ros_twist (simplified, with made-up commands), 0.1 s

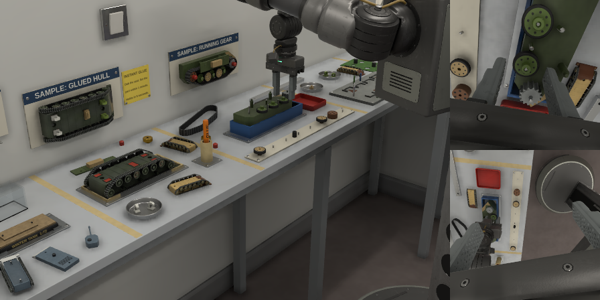R 457 -77 507, 0 0 -100, -79 -61 0, 110. L 507 187 93, 0 0 -100, 95 33 0, 47. Base. Camera -904 1157 694, 80 -43 -42, -48 -88 -2

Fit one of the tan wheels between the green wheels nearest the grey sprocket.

right_twist: {linear: {x: 0.000, y: 0.000, z: 0.000}, angular: {x: 0.00, y: 0.00, z: 0.00}}
right_gripper: {position: 0.110}
left_twist: {linear: {x: -0.064, y: -0.072, z: 0.035}, angular: {x: 0.00, y: 0.00, z: 0.00}}
left_gripper: {position: 0.047}
cmd_vel: {linear: {x: 0.000, y: 0.000}, angular: {z: 0.00}}
